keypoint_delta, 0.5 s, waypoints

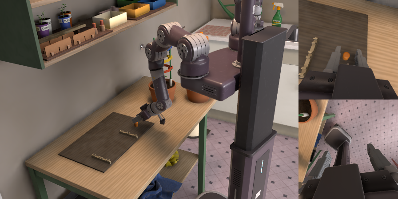R 531 576 1686, 0 100 0, 99 0 15, 94. L -122 917 1505, -68 61 41, 51 -1 86, 38. Base. Camera 977, -3 47 88, 100 6 0

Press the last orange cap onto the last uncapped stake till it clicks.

R500500500 L493529502502502500502502500 B500500499
